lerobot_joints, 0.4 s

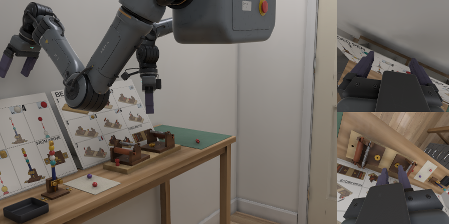R joints 79 31 -101 112 -71 -5 -53, 356 -79 181, -14 15 -98, -65 73 21, 28. L joints 29 13 -11 104 6 -104 16, 614 291 344, 48 21 -85, 26 -96 -8, 94. Torso joints 625. Base. Camera -584 1007 464, 61 -77 -20, -79 -61 -2
{"right_j1.pos": 79.4, "right_j2.pos": 31.0, "right_j3.pos": -100.8, "right_j4.pos": 111.9, "right_j5.pos": -70.9, "right_j6.pos": -4.9, "right_j7.pos": -52.8, "right_grip.pos": 29, "left_j1.pos": 29.2, "left_j2.pos": 13.3, "left_j3.pos": -10.6, "left_j4.pos": 104.4, "left_j5.pos": 5.7, "left_j6.pos": -104.0, "left_j7.pos": 16.0, "left_grip.pos": 100, "t1.pos": 625.0, "forward.pos": 0.0, "left.pos": 0.0, "turn_left.pos": 0.0}

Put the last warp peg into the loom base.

{"right_j1.pos": 78.0, "right_j2.pos": 41.9, "right_j3.pos": -99.6, "right_j4.pos": 114.0, "right_j5.pos": -70.0, "right_j6.pos": -1.3, "right_j7.pos": -44.5, "right_grip.pos": 29, "left_j1.pos": 29.2, "left_j2.pos": 13.4, "left_j3.pos": -10.7, "left_j4.pos": 104.3, "left_j5.pos": 5.7, "left_j6.pos": -104.0, "left_j7.pos": 16.1, "left_grip.pos": 100, "t1.pos": 625.3, "forward.pos": 0.1, "left.pos": 0.0, "turn_left.pos": 0.0}
